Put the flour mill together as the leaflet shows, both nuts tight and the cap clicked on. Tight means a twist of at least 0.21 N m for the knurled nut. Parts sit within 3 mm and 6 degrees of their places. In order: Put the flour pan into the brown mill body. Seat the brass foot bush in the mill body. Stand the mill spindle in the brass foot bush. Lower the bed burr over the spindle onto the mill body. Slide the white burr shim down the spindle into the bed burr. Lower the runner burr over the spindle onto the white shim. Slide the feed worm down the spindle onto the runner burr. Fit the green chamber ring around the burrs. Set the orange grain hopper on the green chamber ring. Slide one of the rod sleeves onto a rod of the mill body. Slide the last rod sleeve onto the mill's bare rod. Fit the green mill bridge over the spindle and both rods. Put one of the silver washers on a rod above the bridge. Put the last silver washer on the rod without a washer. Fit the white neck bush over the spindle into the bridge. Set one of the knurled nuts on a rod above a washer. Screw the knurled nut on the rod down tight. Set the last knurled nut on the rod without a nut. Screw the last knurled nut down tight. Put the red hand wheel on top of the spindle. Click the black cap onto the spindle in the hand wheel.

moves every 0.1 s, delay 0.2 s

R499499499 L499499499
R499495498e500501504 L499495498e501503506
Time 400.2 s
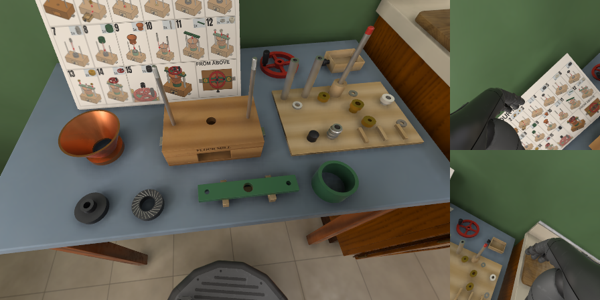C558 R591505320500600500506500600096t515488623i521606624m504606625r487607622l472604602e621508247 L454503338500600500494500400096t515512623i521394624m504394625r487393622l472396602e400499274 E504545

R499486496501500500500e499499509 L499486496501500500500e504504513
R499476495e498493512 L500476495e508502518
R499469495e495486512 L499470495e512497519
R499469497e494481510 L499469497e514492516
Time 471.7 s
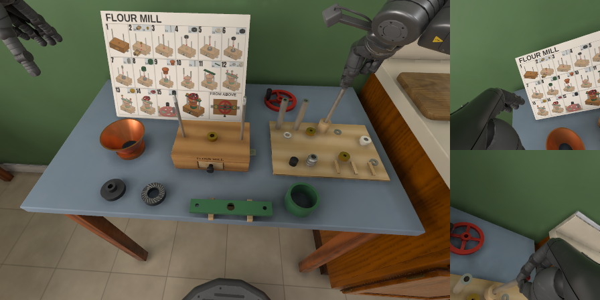C552 R574579363500600500539500592000t512542622i518547622m506544565r490541558l479540553e614530277 L418547343526596505520500402096t515512623i521394624m504394625r487393622l472396602e373552270 E504545

R499468498i499503502
R497469496t504499501
R494477494t501499501i499502501l500500502
R496487495t500504500i500498500
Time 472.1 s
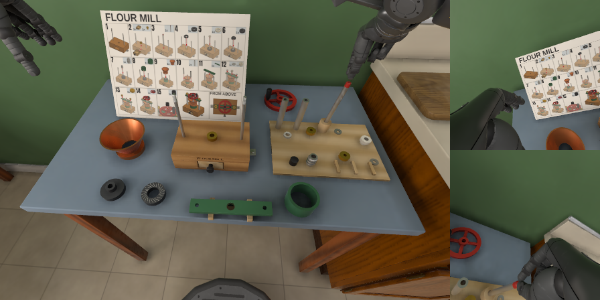C552 R574570363500600500540500592000t514537624i517553625m507543572r491540564l479539557e613525277 L418547343526596505520500402096t515512623i521394624m504394625r487393622l472396602e373552270 E504545

Rt500504500
R501499499t500505500
hold
R504501500t501500500i500501500
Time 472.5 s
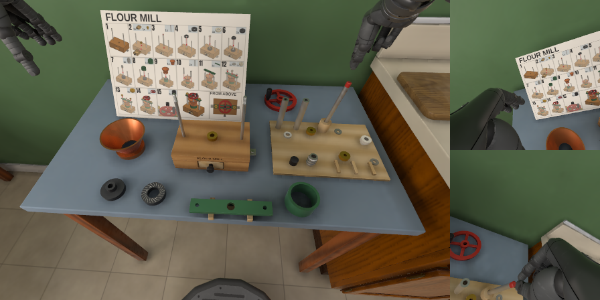C552 R573564362500600500540500592000t515540624i516552626m506544574r490540566l478539559e612523276 L418547343526596505520500402096t515512623i521394624m504394625r487393622l472396602e373552270 E504545

R508504501t500492500i499509501
R511510502t500485500i499516500
R511516502500501500500t500485500i499515500
R508518501i499510499
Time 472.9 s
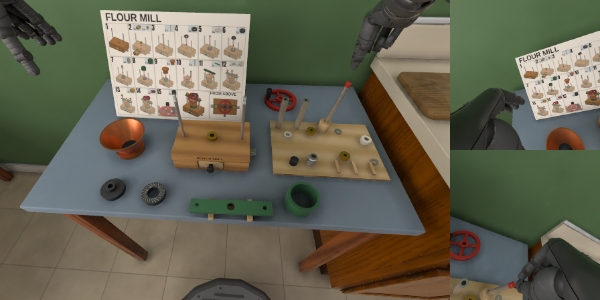C552 R574565362500600500539500592000t515536625i516557626m506544574r490540566l478539559e613524276 L418547343526596505520500402096t515512623i521394624m504394625r487393622l472396602e373552270 E504545

R504515500
R501509499
hold
hold
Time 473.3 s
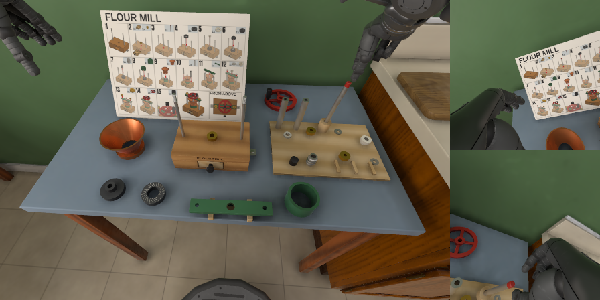C552 R577570363500600500540500591018t515524625i515570625m507544574r490540566l478539559e614526276 L418547343526596505520500402096t515512623i521394624m504394625r487393622l472396602e373552270 E504545

hold
R500503499t500502500i500499500
R500507499i500498500
R500513499
R500514499
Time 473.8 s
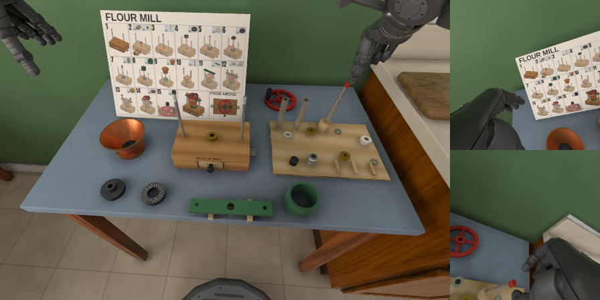C552 R576573363500600500540500592017t515525625i515570625m507544574r490540566l478539559e614527276 L418547343526596505520500402096t515512623i521394624m504394625r487393622l472396602e373552270 E504545

R500514498
R500510498
hold
hold
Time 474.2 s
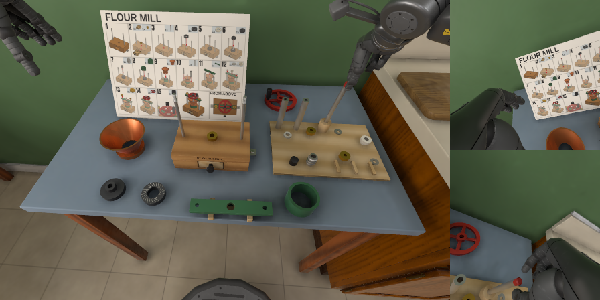C552 R576577363500600500540500592016t515526625i515569625m507544574r490540566l478539559e615529276 L418547343526596505520500402096t515512623i521394624m504394625r487393622l472396602e373552270 E504545

R500499499
Rt500506500i500495500
hold
Rt500506500i500495500
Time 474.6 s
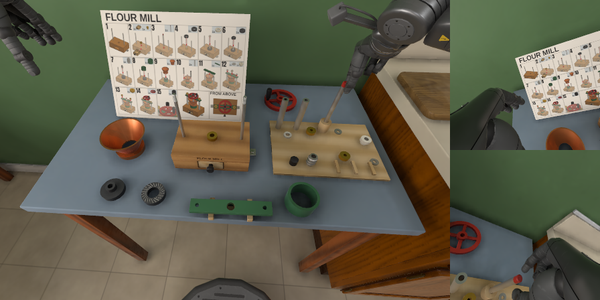C552 R576579363500600500540500592015t515526625i515569625m507544574r490540566l478539559e615529277 L418547343526596505520500402096t515512623i521394624m504394625r487393622l472396602e373552270 E504545

Rt500505500i501495500
Rt500505500i501495500
Rt500505500i501495500
Rt500505500i500495500
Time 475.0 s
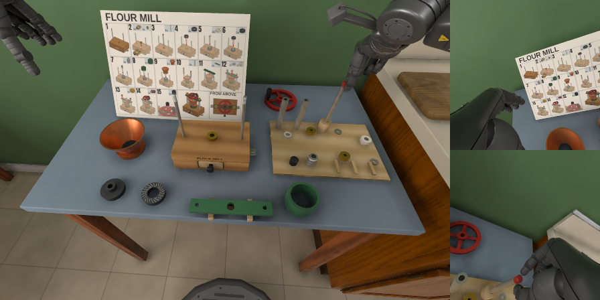C552 R576579363500600500540500592006t515533625i515563626m507544574r490540566l478539559e615529277 L418547343526596505520500402096t515512623i521394624m504394625r487393622l472396602e373552270 E504545

Rt500506500i500495500
Rt499506500i500494500
Rt500505499i501494499
Rt500507498i501493498m500500499r500500499
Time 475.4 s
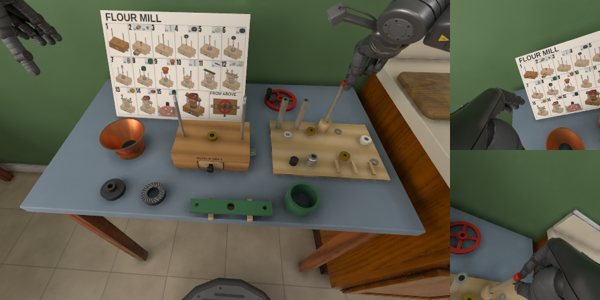C552 R576579363500600500540500592000t515540625i516556626m507544574r490540566l478539559e615529277 L418547343526596505520500402096t515512623i521394624m504394625r487393622l472396602e373552270 E504545

Rt501511496i502490496m500500497r500500497l501500497
hold
Rm500500497r500500497
Rm500500497r500500497l501501497
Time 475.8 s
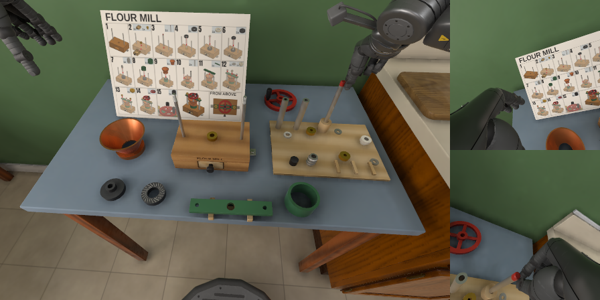C552 R576579363500600500540500592000t515542625i516553626m507544573r491540565l479539559e615529277 L418547343526596505520500402096t515512623i521394624m504394625r487393622l472396602e373552270 E504545

Rm500500497
Rm500500497r499500497l500501498
Rl500500498
Rt501503498i500497498m500499500r499500500l501500500
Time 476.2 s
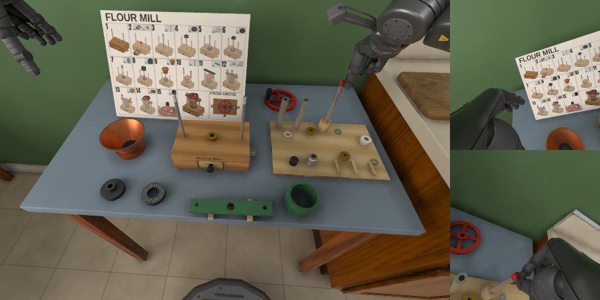C552 R576579363500600500540500592000t515543624i517553625m507544568r490540560l479540554e615529277 L418547343526596505520500402096t515512623i521394624m504394625r487393622l472396602e373552270 E504545

Rt501490500i499509500m500500504r500500502l500500503
Rt500482500i498516500m500500506r500501505l500499503
Rt500482501i499516501
Rr500501503l500500502
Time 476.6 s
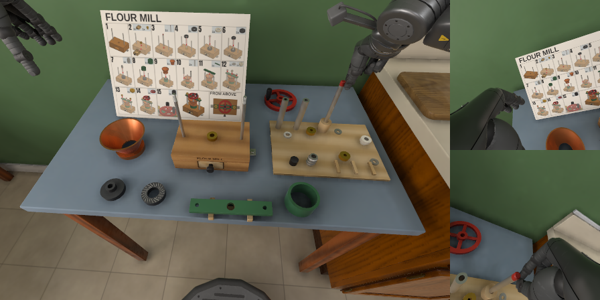C552 R576579363500600500540500592000t515538624i516557625m507543570r490540561l479540555e615529277 L418547343526596505520500402096t515512623i521394624m504394625r487393622l472396602e373552270 E504545

Ri500503500m500500501r500500502l500500502
hold
Rl500500502
hold
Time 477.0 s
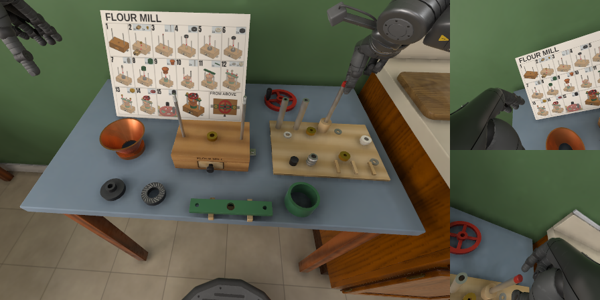C552 R576579363500600500540500592018t515523625i515570626m507544574r490541565l478539558e615529277 L418547343526596505520500402096t515512623i521394624m504394625r487393622l472396602e373552270 E504545

hold
Rl501500500
hold
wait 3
R501498499
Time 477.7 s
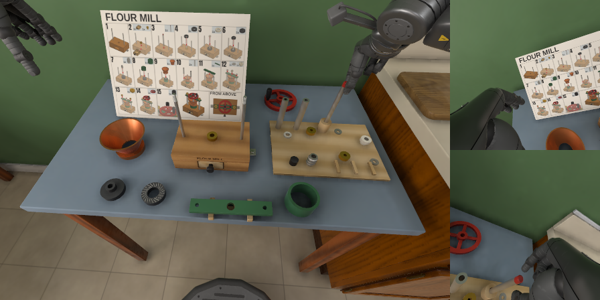C552 R576579363500600500540500592019t515523625i515570626m507544574r490541566l479539559e615529277 L418547343526596505520500402096t515512623i521394624m504394625r487393622l472396602e373552270 E504545

R501495499
R501490499
R501485499
R500483499
R500485499
R500488499
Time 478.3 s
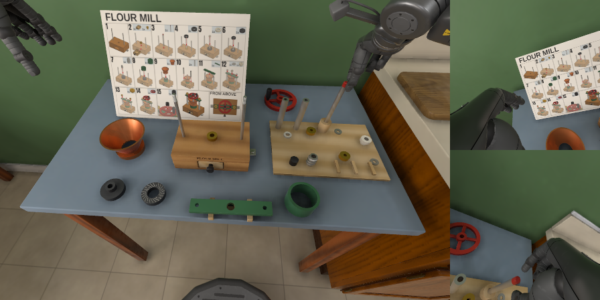C552 R576576363500600500540500591019t515523625i515570626m507544574r490541566l479539559e615528276 L418547343526596505520500402096t515512623i521394624m504394625r487393622l472396602e373552270 E504545

hold
hold
hold
R498502500
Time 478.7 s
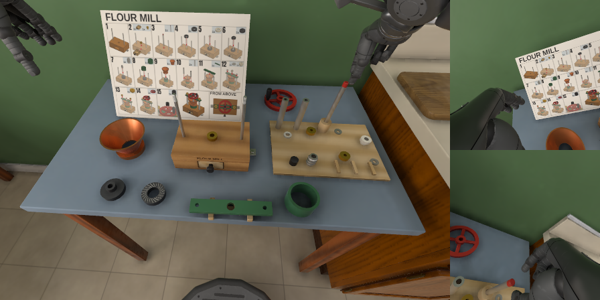C552 R576572363500600500540500592019t515523625i515570626m507544574r490541566l479539559e614527276 L418547343526596505520500402096t515512623i521394624m504394625r487393622l472396602e373552270 E504545

R496506500t500503500i500499500
R496512500t500502500
R498515499
R500515499
R501511499
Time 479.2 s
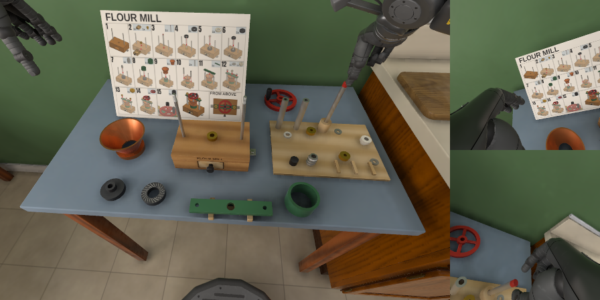C552 R575575363500600500540500592017t515525625i515569626m507544574r490541566l479539559e614528277 L418547343526596505520500402096t515512623i521394624m504394625r487393622l472396602e373552270 E504545

R501506499
hold
hold
Rt500504500i500497500
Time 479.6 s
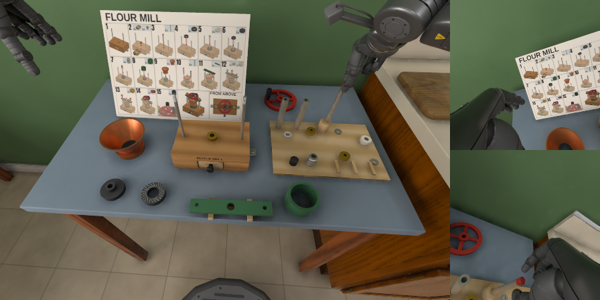C552 R575579363500600500540500592017t515525625i515569626m507544574r490541566l479539559e614530277 L418547343526596505520500402096t515512623i521394624m504394625r487393622l472396602e373552270 E504545

Rt500506500i500495500
Rt500506500i500495500
Rt500506500i500494500
Rt500506500i500494500
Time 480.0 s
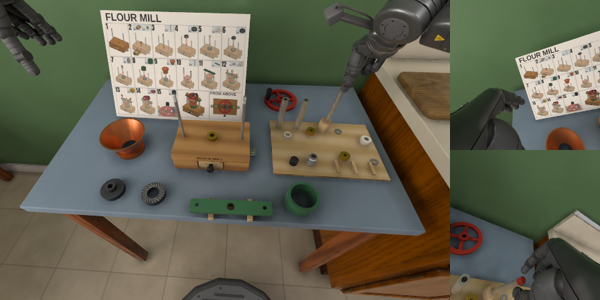C552 R575579363500600500540500592010t515529625i516566626m507544574r490541566l479539559e614530277 L418547343526596505520500402096t515512623i521394624m504394625r487393622l472396602e373552270 E504545

Rt500506500i500494500
Rt500506500i501494500
Rt500502499i501497499
Rt501509496i502491496m500500499r500500499l500500499
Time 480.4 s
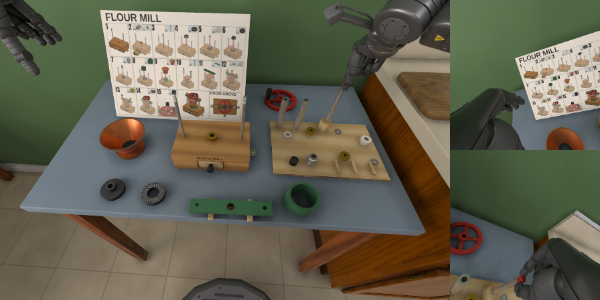C552 R575579363500600500540500592001t515535625i515560626m507544574r490541566l479539559e614530277 L418547343526596505520500402096t515512623i521394624m504394625r487393622l472396602e373552270 E504545

Rt501517493i502484493m500500497r500500497l500500497
R500499499t502521492i503480492
Rm500500497r500500497l501501497
Rm500500497r500500497
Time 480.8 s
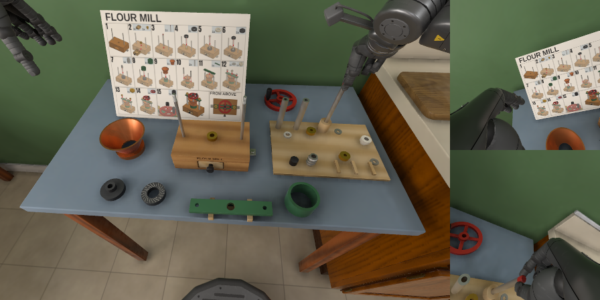C552 R575579363500600500540500592000t515537624i516558625m507544572r490541564l479539557e614530277 L418547343526596505520500402096t515512623i521394624m504394625r487393622l472396602e373552270 E504545

Rm500500497l501501498
Rm500500497r500500497l500500498
hold
R500495499m500500497r500501497l500500498
R500488499
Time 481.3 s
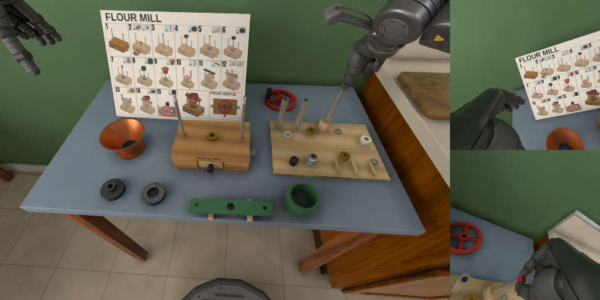C552 R575579363500600500540500592000t515536624i516557625m507544568r490540560l479540554e614530277 L418547343526596505520500402096t515512623i521394624m504394625r487393622l472396602e373552270 E504545

R501478499t503520492i503482492m500500497l500501498e497488498
R501471498r500501498
R499467498
R497469497m500501499r499501499l500501499
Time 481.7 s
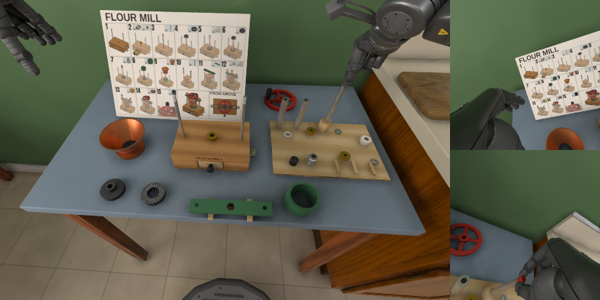C552 R575576363500600500540500592000t515536624i516557625m507544565r490541557l479541552e614528277 L418547343526596505520500402096t515512623i521394624m504394625r487393622l472396602e373552270 E504545

R489475493
R477482486
R464489480
R458493477
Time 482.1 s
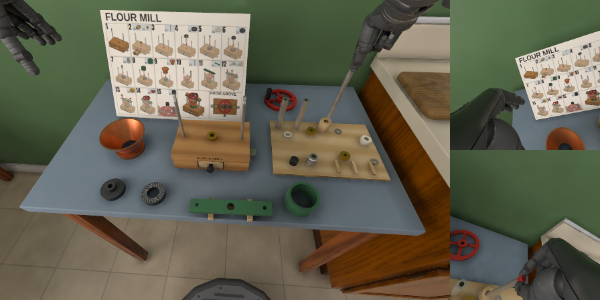C552 R572564362500600500540500592000t515537624i516558625m507545563r490542556l478542551e612522277 L418547343526596505520500402096t515512623i521394624m504394625r487393622l472396602e373552270 E504545

R456494476
R456495476
R456494475
R456495475
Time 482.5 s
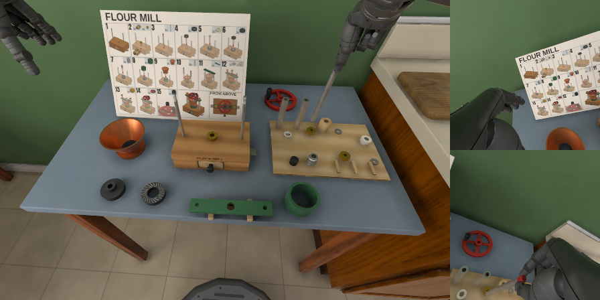C552 R557562354500600501540499592000t515537624i516558625m507545563r490542556l478542551e607518279 L418547343526596505520500402096t515512623i521394624m504394625r487393622l472396602e373552270 E504545

R456494475e476485510
R456495475e474483509
R456495476
R457495476
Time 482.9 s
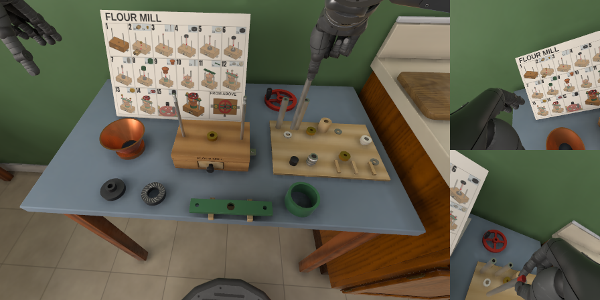C552 R540560345500600501540499591000t515537624i516558625m507545563r490542556l478542551e598513283 L418547343526596505520500402096t515512623i521394624m504394625r487393622l472396602e373552270 E504545

R456495479
R456495484
R455495492
R455495501
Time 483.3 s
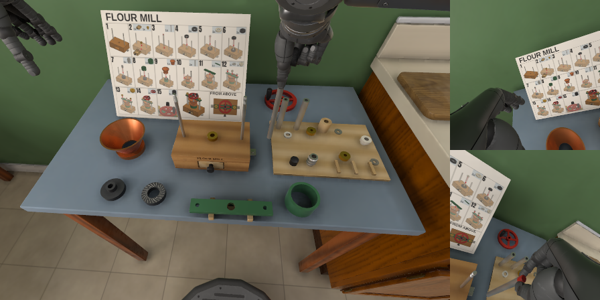C552 R526559337500600500540499591000t515537624i516558625m507545563r490542556l478542551e590509286 L418547343526596505520500402096t515512623i521394624m504394625r487393622l472396602e373552270 E504545

R455497508500499501500
R457499513
R461502514
R465505514
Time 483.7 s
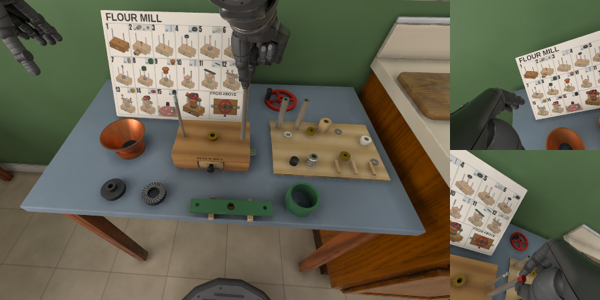C552 R508558337500600500540500592000t515537624i516558625m507545563r490542556l478542551e575507291 L418547343526596505520500402096t515512623i521394624m504394625r487393622l472396602e373552270 E504545

R473507511
R481506508500500500500
R489503504
hold
